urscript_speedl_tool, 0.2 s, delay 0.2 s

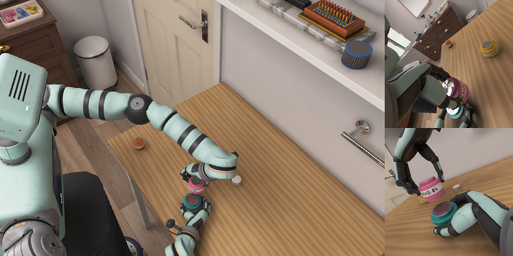R -46 1041 569, -33 37 87, 93 -1 36, 52, tips 14 8 105, 18 73 105, 4 74 105. L -27 970 608, 1 100 1, 87 -1 -49, 46, tips 13 -9 104, 18 -67 106, 3 -68 105. Base. Camera 1062, -3 76 65, 100 4 0

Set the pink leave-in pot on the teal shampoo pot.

speedl(in_tool([0.000, 0.000, 0.000, 0.00, 0.00, 0.00]), a=5) # right
rq_move(137) # right
set_thumb([0.000, 0.000, 0.000]) # right
set_index([0.000, 0.000, 0.000]) # right
set_middle([0.000, 0.000, 0.000]) # right
speedl(in_tool([-0.045, -0.018, 0.002, -0.01, 0.03, -1.89]), a=5) # left
rq_move(158) # left
set_thumb([0.000, 0.000, 0.000]) # left
set_index([0.000, 0.000, 0.000]) # left
set_middle([0.000, 0.000, 0.000]) # left
set_base([0.000, 0.000, 0.00])
